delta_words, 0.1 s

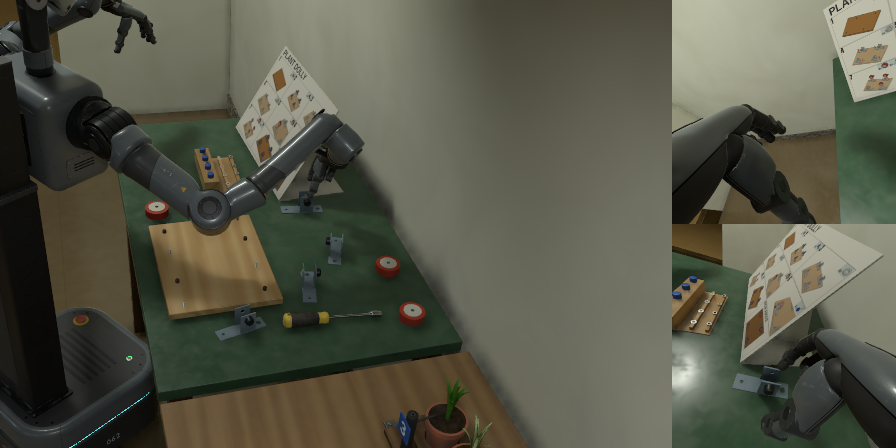R 45 1106 1717, -29 96 -1, 8 4 100, 38, tips 17 9 123, 27 83 125, 6 44 75, -13 40 67. L -492 951 2146, 0 100 0, -63 0 -77, 96, tips 17 13 122, 29 -106 123, 6 -107 125, -18 -107 121. Base. Camera 2022, 5 58 81, 100 -9 0

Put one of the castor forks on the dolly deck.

R right 6 down 20 away 22 ccw 2 tipleft 1 open 1t500500500i500500500m500499500r500500500 L away 1 tipaway 0 B500500500
